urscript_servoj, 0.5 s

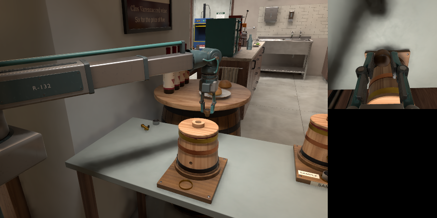R joints 37 92 169 169 0 -92 -37, 690 -477 195, 0 0 -100, 0 -100 0, 29. Torso joints 702. Base. Camera -225 -718 557, 84 42 -36, 44 -90 -2
servoj([0.6411, 1.6082, 0.169, 0.169, 0.0021, -1.6068, -0.6409])
rq_move(177)
set_torso([0.702])
set_base([0.000, 0.000, 0.0000])

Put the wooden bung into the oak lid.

servoj([0.7320, 1.7151, 0.138, 0.138, 0.0015, -1.7167, -0.7311])
rq_move(254)
